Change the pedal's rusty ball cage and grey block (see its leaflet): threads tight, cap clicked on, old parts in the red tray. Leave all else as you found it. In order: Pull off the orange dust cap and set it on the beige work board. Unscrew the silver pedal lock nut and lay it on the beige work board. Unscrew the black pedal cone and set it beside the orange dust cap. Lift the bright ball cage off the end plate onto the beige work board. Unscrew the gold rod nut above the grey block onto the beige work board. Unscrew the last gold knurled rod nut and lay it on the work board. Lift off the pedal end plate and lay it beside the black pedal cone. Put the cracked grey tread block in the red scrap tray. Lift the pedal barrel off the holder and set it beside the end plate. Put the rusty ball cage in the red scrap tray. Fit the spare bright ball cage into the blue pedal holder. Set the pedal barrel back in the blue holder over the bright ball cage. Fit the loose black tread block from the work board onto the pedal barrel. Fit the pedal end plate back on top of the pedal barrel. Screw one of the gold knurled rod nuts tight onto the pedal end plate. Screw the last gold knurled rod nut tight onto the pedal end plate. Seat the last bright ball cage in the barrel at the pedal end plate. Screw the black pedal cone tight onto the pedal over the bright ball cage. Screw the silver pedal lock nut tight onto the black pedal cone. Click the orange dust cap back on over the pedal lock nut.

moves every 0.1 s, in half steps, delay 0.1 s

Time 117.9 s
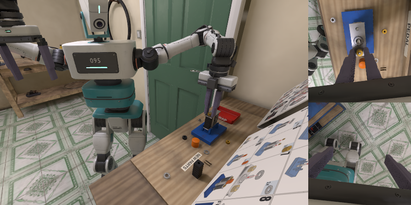C528 R387540375500600500400500504128e319495398 L556583377500600500554500416020e563512452

L500500500500610500500
L500500500500610500500
L500502500500610500500
L500502500499610502500
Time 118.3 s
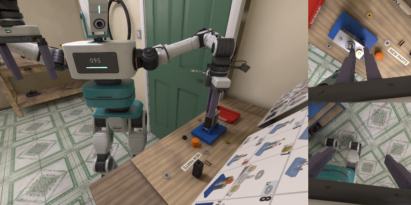C528 R387540375500600500400500504128e319495398 L557583378500600501474501403020e564515452

L500500500499612502500
L500498500500604500480
L500500500498562499500
L500500500500518500500
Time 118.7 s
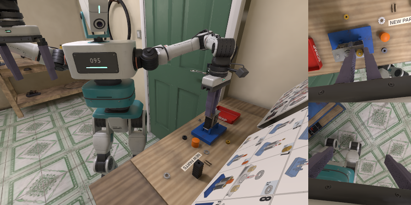C528 R387540375500600500400500504128e319495398 L557583377500600500414500449020e564516452

L500500500500498500500
hold
hold
hold
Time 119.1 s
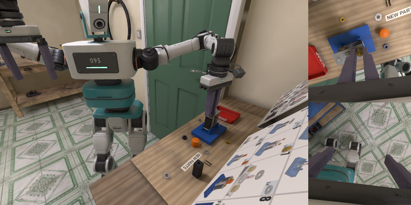C528 R387540375500600500400500504128e319495398 L557584377500600500413500450016e564516452

hold
L500500500500454500500
L500500500500408500500
L500500500500392500500
L500500500500390500500
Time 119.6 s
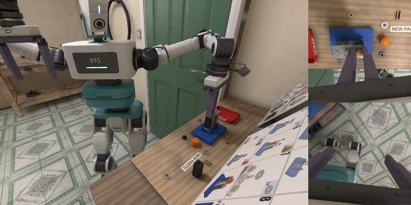C528 R387540375500600500400500504128e319495398 L557584377500600500452500412016e564514452

L500500500500390500500
L500500500500390500500
L500500500502388501500
L500500500502388501500
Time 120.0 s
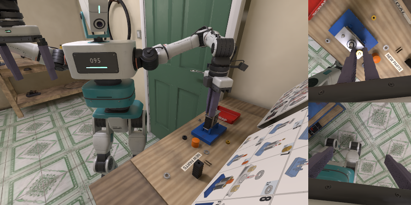C528 R387540375500600500400500504128e319495398 L557583377500600500533500405016e563511452

L500500500500390500500
L499500502500390500500e496490502
L500500500500390500500
L500500500502390501500
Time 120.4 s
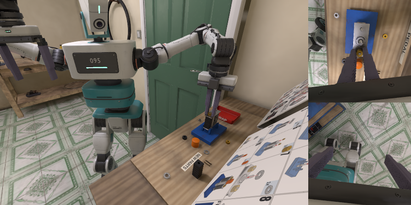C528 R387540375500600500400500504128e319495398 L557583378500600500592500460016e562508452

L498500499502390501500
L498500499500388500500
L499500502500388500500
L500500500499390502500
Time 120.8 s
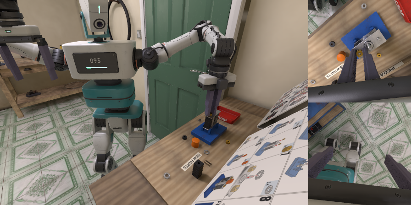C528 R387540375500600500400500504128e319495398 L557583378500600500591500542016e560504451

L500500500499390502500
L500500500500390500500
L498500499500390500500
L500500500500390500500
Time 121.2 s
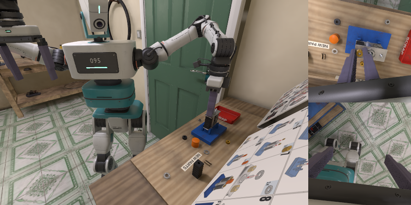C528 R387540375500600500400500504128e319495398 L556583378500600500530500595016e558498450

L500500500500390500500
L500500500499390502500
L500500500499390502500e476460488
L500500500500396500500
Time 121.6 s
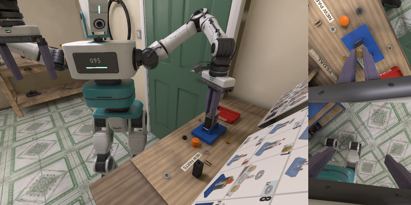C528 R387540375500600500400500504128e319495398 L556583378499600500450500587016e554491448

L500492500500436500500
L500486500500478500500
L500490500
hold
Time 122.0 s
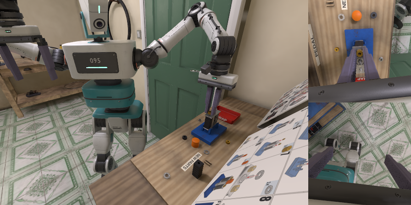C528 R387540375500600500400500504128e319495398 L556582378500600500427500569016e551487447

hold
L500478500500502500500
L504460501500510500500
L526464503500538500500
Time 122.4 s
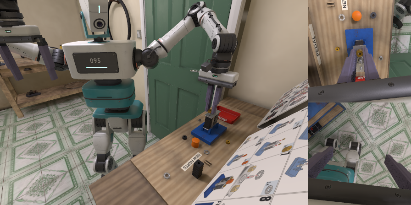C528 R387540375500600500400500504128e319495398 L557577377500600500430500571016e550487449

L552482503500566500500
L576504505500580500500
L587524507500582500500
L585550507501582498500
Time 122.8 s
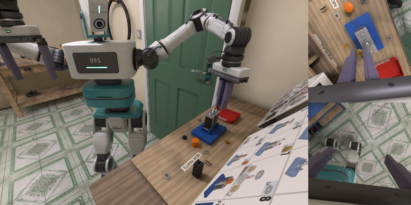C528 R387540375500600500400500504128e319495398 L571577379499600500477500597016e556496451

L576572505500584497500
L564588503500584497500
L554596503500582497500
L544602502500582497500
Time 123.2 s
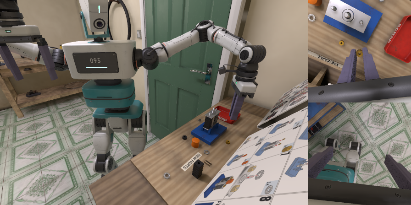C528 R387540375500600500400500504128e319495398 L586595380499600500539500592016e563508448

L534598502498578499500
L519576502498554499500
L506548502500524497510
L502522501501508498505
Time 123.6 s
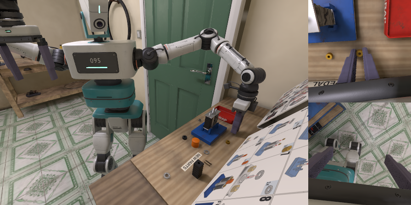C528 R387540375500600500400500504128e319495398 L591612380500600500572500570016e566514444

L500508500
hold
hold
hold
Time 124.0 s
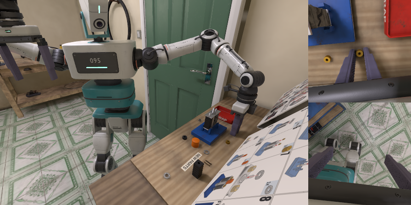C528 R387540375500600500400500504128e319495398 L591613380500600500572500569021e566515444

hold
hold
L499474502500512500500
L499444502500526500524
L497418500500544500500
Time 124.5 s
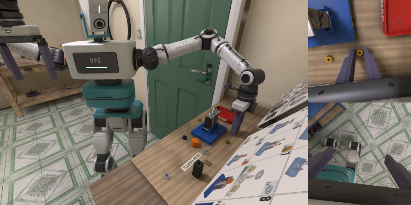C528 R387540375500600500400500504128e319495398 L591607380500600500579500562021e565513445

L493404499500560500500
L484398500499566502500
L477402502500568500500
L470416502500568500500
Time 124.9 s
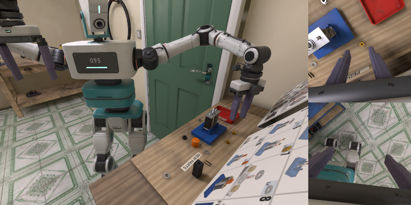C528 R387540375500600500400500504128e319495398 L588585380500600500598500519045e563509451

L462432503502568501500
L451454504502568501500
L439472505500566500500
L424486505499566502500
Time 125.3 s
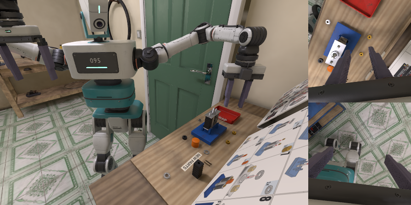C528 R387540375500600500400500504128e319495398 L577574381500600500595500468045e561508455

L414498508500566503500
L431508506502564501500
L456514503500556500500
L482512500499534502500
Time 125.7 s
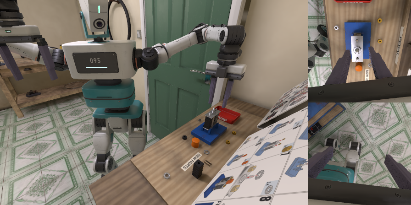C528 R387540375500600500400500504128e319495398 L562575382501600500569500428045e561509457

L494504501
L500500500502500501500
L500500500
hold
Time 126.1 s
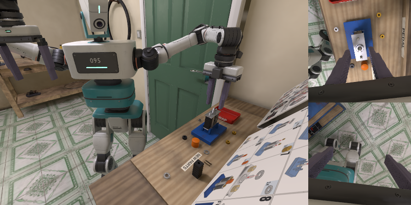C528 R387540375500600500400500504128e319495398 L562576382500600500566500425045e561510457

L500504500
L500522500500498500500
L498542499
L500546500500498500500
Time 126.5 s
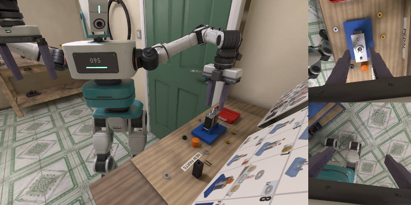C528 R387540375500600500400500504128e319495398 L562580382500600500566501425045e561510457

L501538498
L500520500
L500506500
hold
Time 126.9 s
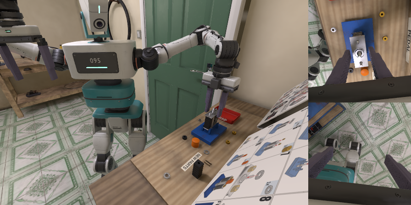C528 R387540375500600500400500504128e319495398 L562586382500600500567500426045e562510457

L500500500498500499460
L500500500500500500460
L500500500500500500460
hold
L500500500500500500490
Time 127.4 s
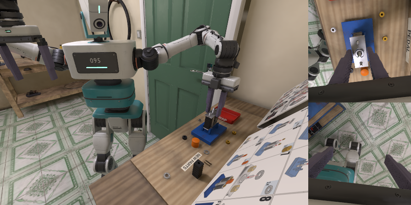C528 R387540375500600500400500504128e319495398 L562586382500600500567500426034e561510457

L500500500500500500490
L500500500500500500490
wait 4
L500474500
L500450500
L495440496
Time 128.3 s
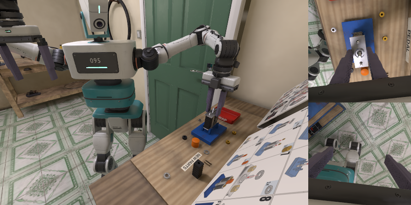C528 R387540375500600500400500504128e319495398 L562582382500600500567500426034e561510457

L485446490
L462466477
L441492465
L428518455
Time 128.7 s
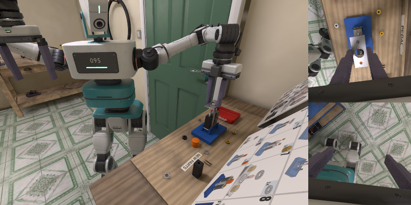C528 R387540375500600500400500504128e319495398 L556573379500600500567500426034e563511452

L424536451
L424550451
L428560455
L432566457
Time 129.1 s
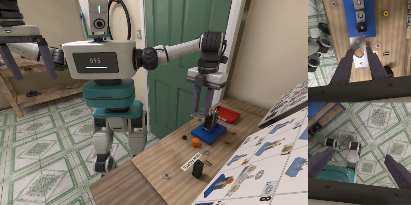C528 R387540375500600500400500504128e319495398 L540581368500600501567500426034e568523435

L435568460
L441572462
L448576468
L467578481
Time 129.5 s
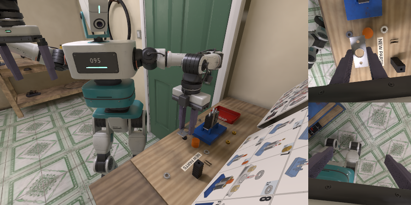C528 R387540375500600500400500504128e319495398 L526597360500600500567500426034e567543420

L486576491
L498560499
L500540500499500502511
L500520500
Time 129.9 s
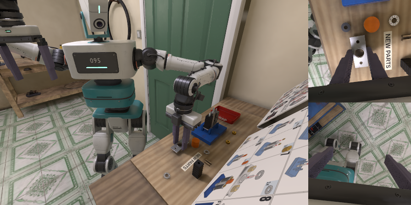C528 R387540375500600500400500504128e319495398 L523612358500600500567500426034e566547419

hold
hold
hold
hold
L506474502
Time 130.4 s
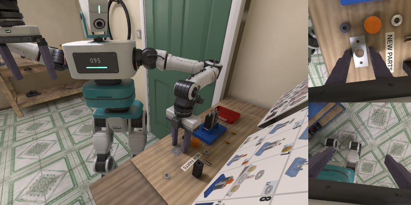C528 R387540375500600500400500504128e319495398 L523613358499600500567500426045e567547420

L512448507500500500490
L530430520
L549424532
L559422538500502500500
